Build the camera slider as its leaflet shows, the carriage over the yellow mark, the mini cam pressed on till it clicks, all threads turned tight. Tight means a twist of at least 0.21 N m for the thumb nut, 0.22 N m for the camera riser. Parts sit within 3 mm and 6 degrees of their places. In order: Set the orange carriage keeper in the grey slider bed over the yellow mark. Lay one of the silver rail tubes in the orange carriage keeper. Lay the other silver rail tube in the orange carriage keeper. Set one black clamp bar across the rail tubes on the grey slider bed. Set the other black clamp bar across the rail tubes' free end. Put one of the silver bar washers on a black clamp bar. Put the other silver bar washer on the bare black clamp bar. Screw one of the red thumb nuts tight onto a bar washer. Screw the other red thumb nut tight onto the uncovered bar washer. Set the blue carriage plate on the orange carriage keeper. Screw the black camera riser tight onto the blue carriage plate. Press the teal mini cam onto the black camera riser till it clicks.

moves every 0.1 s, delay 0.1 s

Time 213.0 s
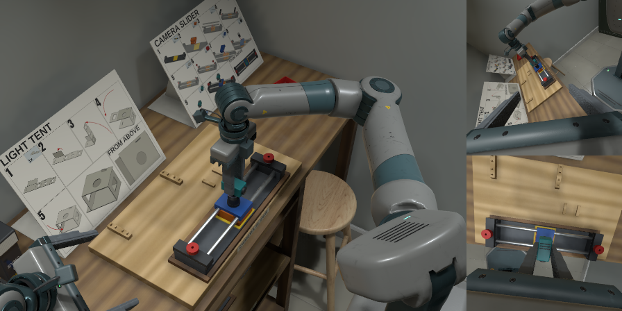C544 R499762489500600500554500584031e580708507 L446709393541562567555541427128e419728290

R500498498
R500497498
R500496498
hold
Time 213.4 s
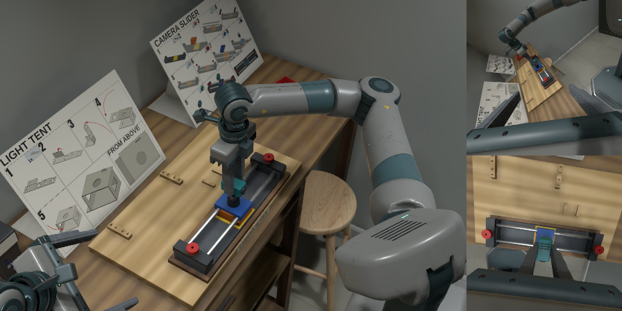C544 R499762489501600500554500584031e580708507 L445709394541562566555541427128e418728290

hold
R501496498499500500515
hold
R501497499
hold
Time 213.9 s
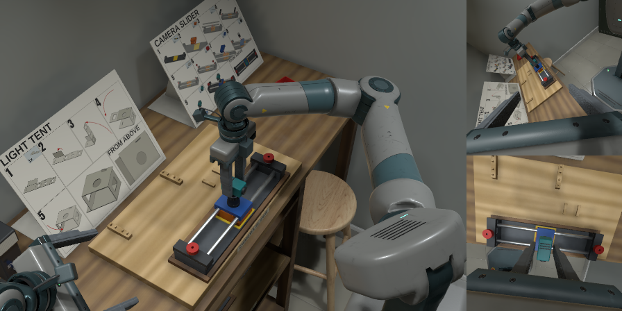C544 R498761489501600499554500584046e580708507 L445709394541562566555541427128e418728290

hold
hold
hold
R500489498
